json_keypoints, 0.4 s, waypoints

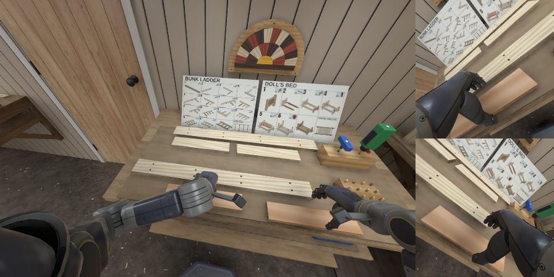R 366 -312 920, 0 0 -100, 100 7 0, 80, tips 15 -1 124, 21 94 125, 4 94 125, -12 95 122, -28 96 107. L 372 51 886, 0 0 -100, -100 2 0, 79, tips 15 1 125, 21 -94 125, 4 -94 125, -12 -95 122, -28 -96 107. Base. Head 10 44. Camera 113 14 1418, 71 13 -69, 18 -98 0
{"right": {"points": [366.3, -311.7, 1040.4, 316.4, -315.2, 920.5, 415.7, -308.1, 920.3], "thumb": [14.8, -0.6, 124.3], "index": [20.9, 93.9, 125.3], "middle": [4.0, 94.0, 125.2], "ring": [-12.4, 94.7, 121.7], "little": [-28.1, 95.5, 106.8]}, "left": {"points": [372.2, 51.3, 1006.0, 322.6, 52.2, 885.9, 422.1, 49.8, 886.1], "thumb": [15.0, 0.7, 124.5], "index": [20.9, -93.8, 125.3], "middle": [4.1, -93.8, 125.4], "ring": [-12.4, -94.9, 121.6], "little": [-28.1, -95.5, 106.8]}, "base": [0.0, 0.0, 0.000], "head": [0.181, 0.763]}

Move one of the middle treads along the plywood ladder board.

{"right": {"points": [366.2, -312.4, 1040.1, 316.5, -315.9, 920.0, 416.5, -309.6, 920.2], "thumb": [14.9, -1.2, 124.9], "index": [21.1, 93.7, 125.6], "middle": [4.1, 93.6, 125.4], "ring": [-12.5, 94.5, 121.7], "little": [-28.0, 95.6, 107.0]}, "left": {"points": [375.0, 35.5, 1006.0, 325.9, 36.4, 885.9, 424.6, 34.0, 886.1], "thumb": [15.2, 0.1, 124.4], "index": [20.8, -94.0, 125.2], "middle": [4.1, -94.0, 125.4], "ring": [-12.5, -95.5, 121.7], "little": [-28.0, -95.6, 107.0]}, "base": [-0.1, 0.0, 0.000]}
